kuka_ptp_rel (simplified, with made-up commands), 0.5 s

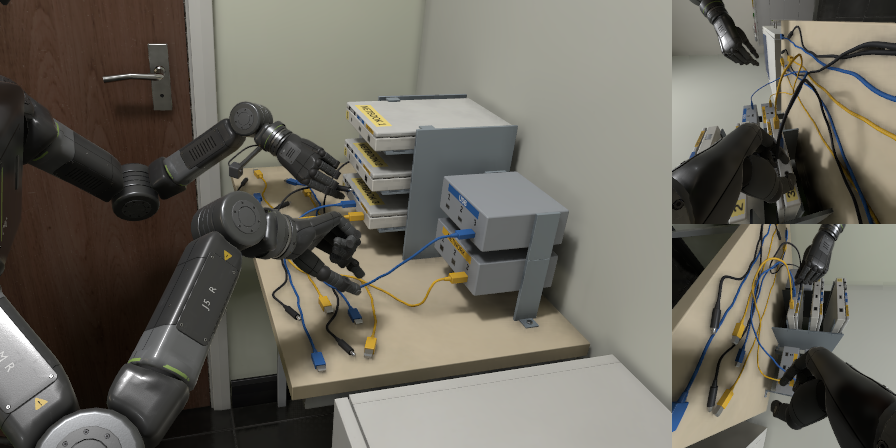R joints 58 48 -41 123 33 -65 -21, 581 -193 108, 73 -31 -62, 44 89 7, 12, tips 15 27 125, 15 66 125, 6 43 74, -10 40 66, -21 39 59. L joints 49 24 -14 96 60 -66 -85, 659 164 80, 81 -5 -59, 0 100 -9, 6, tips 15 -32 124, 16 -62 126, 7 -44 75, -10 -41 66, -22 -39 60. Torso joints 164. Base. Camera 330 -893 576, 27 85 -46, 96 -28 4

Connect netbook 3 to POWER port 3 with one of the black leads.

R: GRIP(12.3)
L: PTP_REL {A1 -0.21, A2 0.10, A3 0.01, A4 0.51, A5 -0.09, A6 -0.08, A7 0.33}
L: GRIP(6.4)
